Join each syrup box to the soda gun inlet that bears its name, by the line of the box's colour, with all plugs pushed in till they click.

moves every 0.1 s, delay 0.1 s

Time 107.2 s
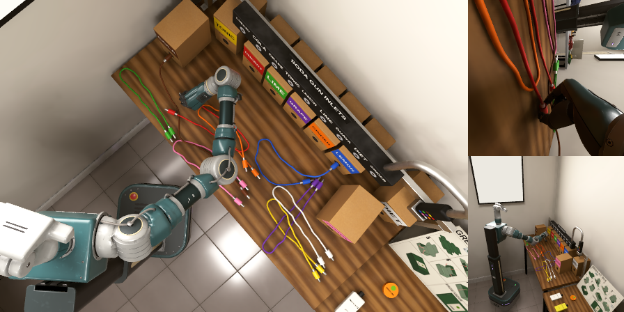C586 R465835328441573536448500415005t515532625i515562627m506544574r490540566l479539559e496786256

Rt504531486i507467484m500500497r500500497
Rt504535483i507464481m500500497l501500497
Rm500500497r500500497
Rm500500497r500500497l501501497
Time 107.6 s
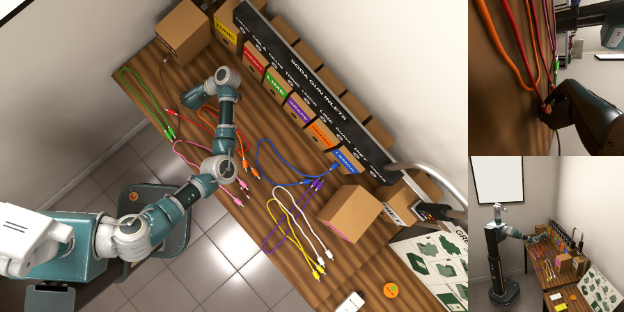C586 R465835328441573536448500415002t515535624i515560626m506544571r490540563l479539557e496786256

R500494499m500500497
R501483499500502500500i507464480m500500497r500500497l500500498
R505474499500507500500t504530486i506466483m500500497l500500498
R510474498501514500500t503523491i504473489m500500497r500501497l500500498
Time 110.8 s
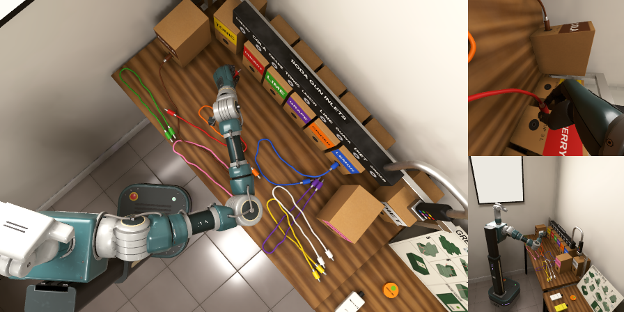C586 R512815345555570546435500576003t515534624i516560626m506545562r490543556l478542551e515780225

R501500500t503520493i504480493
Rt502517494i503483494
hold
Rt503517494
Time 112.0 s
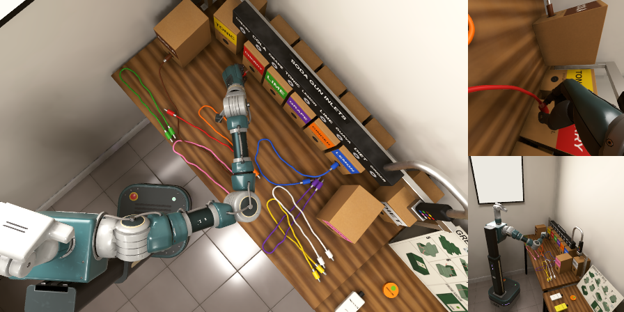C586 R519822346551576540438500579004t515534624i516560626m506545562r490543556l478542551e514780227

R507504505
R506501505
R505498503
R504496502
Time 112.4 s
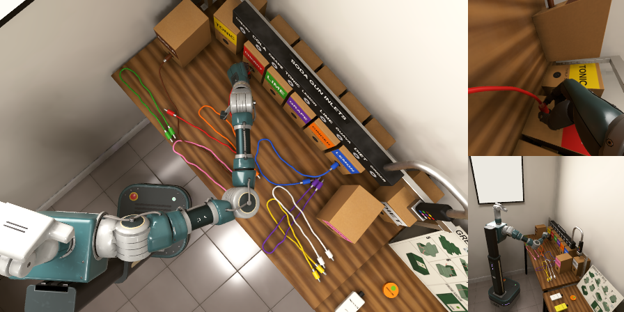C586 R522824348550578539438500579004t516534624i516560626m506545562r490543556l478542551e513781230

R504496501t504519493i502481492
R504498502t504523491i503477490
R504499503500501499500t504526490i504474489
R504499504t504529487i505471487
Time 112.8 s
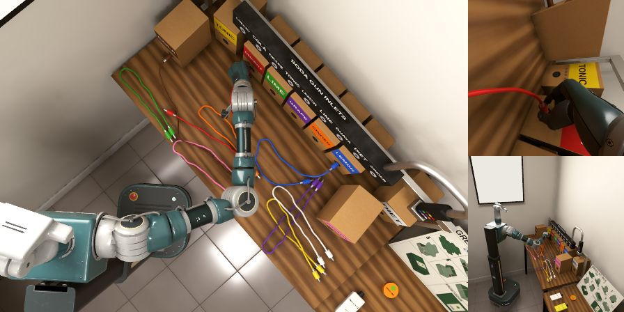C586 R523824349550578539438500579004t518534624i519559626m506545562r490543556l478542551e513781232

R503499503t503532485i503468484
R502498500t504535482i505465481
R503496499i507466482
hold
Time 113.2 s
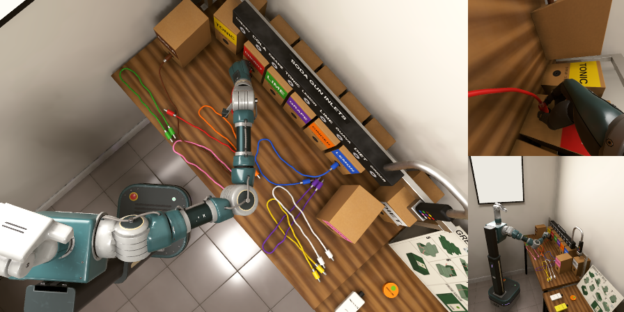C586 R524824350550578538439501579003t517534624i516559626m506545562r490543556l478542551e512781232

Rt504534483
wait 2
R501497499t501519493i503481493
R499497498t500501500i500499500
R498497497t500499500i500501500
R496497496t501499500i500501500
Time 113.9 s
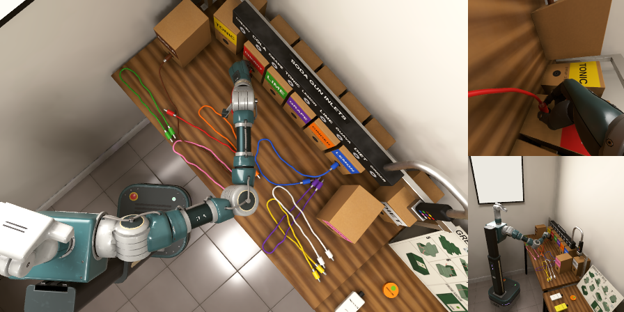C586 R524824349550578538439501579005t517533625i516561626m506545562r490543556l478542551e513781232

R490498492t501499499i500501499
R485499488t501498499i500501499
R488499490t499495499i499505499m500499504r500498504l500499503
R494500495t498495500
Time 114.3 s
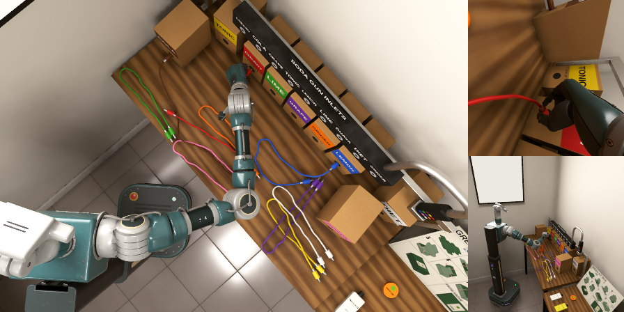C586 R520824346551577538439501579009t518530624i516563625m506545562r490543556l478542551e514780229

Rt498497501i500503500m500499508r500498507l501498506
R498501499m500500505l501499504
Rt499501500i500499500m500500503r500500504l500500503
Rm500500502r500500502l500500502
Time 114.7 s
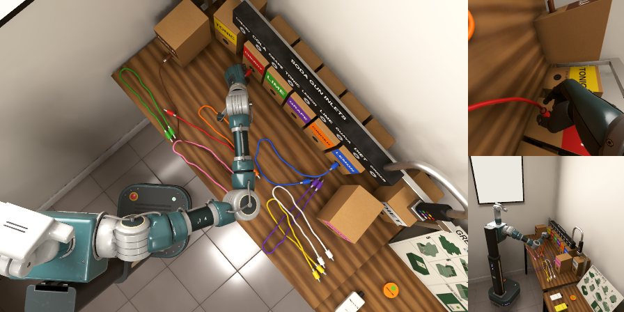C586 R519824346551577538439501579014t516526624i516567625m506544570r490541563l478540557e514780228

Rm500500502r500500502
Rm500500502
Rm500500502r500500502l501500501
Rm500500502
Rm500500502
R499499498t500504500i500496500l500500501
R499500497
R500500497i500495500
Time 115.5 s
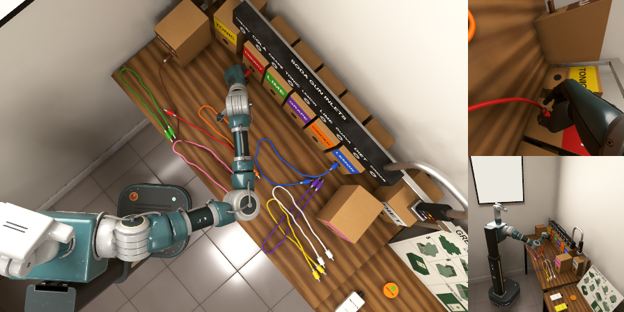C586 R519824346551577538439501579010t515529624i515565625m507543574r490541566l479539559e514780228

Rt500503500i501495500
Rt500503500i501495500
Rt500503500i501495500
R498498500t500503500i499500500
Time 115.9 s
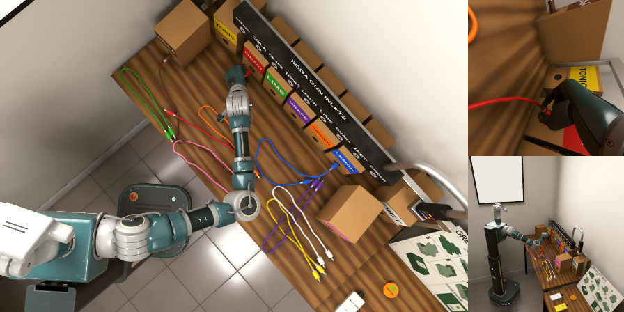C586 R520824345550577538439501579003t515533624i516559626m507543574r490541566l479539560e514780228

R498497500t499503501i499501500
R501496502t500499500i500498499
R504496503t501511496i503485495m500500498r500500498l500500499
R508496504t501515494i503482494m500500497r500500497l501500497
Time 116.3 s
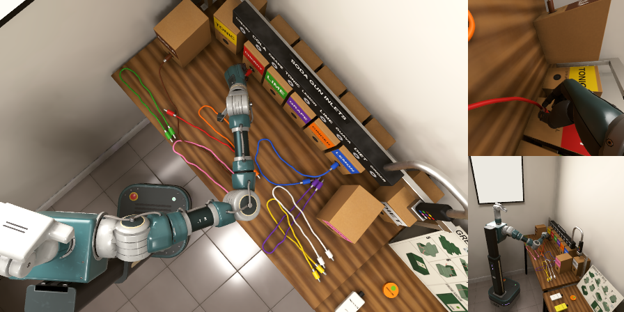C586 R520823346550577538439501579002t516534625i516558625m507543574r490541566l479539560e514780228

R511497504t499511496i501490497m500500497
R513497505t499507498i500496499m500500497r500500497l501500497
R514496506
R513496506t498506498i500494498l500500499
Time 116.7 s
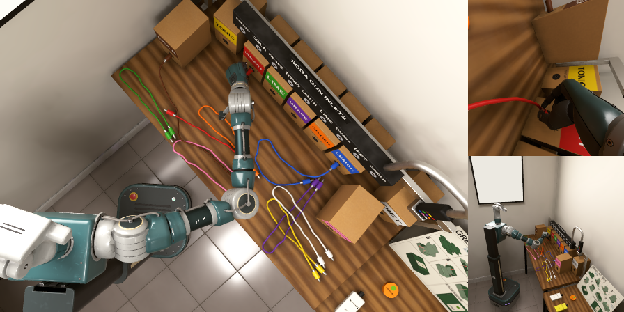C586 R521823347549578538438501579001t518534624i517557625m507544570r490541562l479539556e513780230

R511497505
R511498504m500500501l500500501
R508500502t492505499r500500501
Rt490504499i502490497
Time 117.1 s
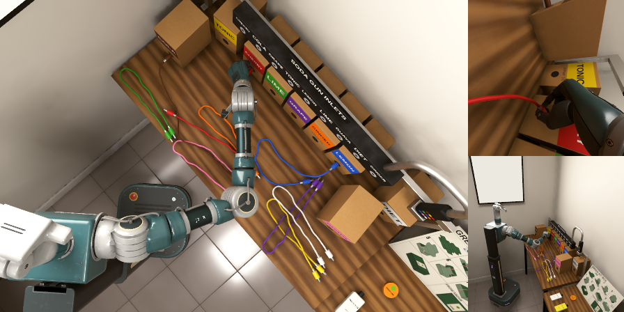C586 R523822348550578538439500579001t523535624i516559626m507544570r490540562l479539556e513780231

R508500501t489504499
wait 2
R503501499t494502500i500495499
R499502497t500501500i499500500
R498502497t500499500i500501500
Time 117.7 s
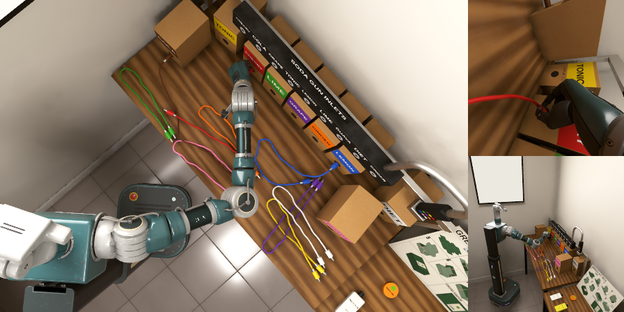C586 R523822348550578538439500579002t523535624i516559626m507544571r490540563l479539557e513780231

R499499497t501498500i501501500
R497491496t500497500i500501499
R492482495t500496500i500501499
R480475494t497492500i500507499m500500501r500500501l500500501
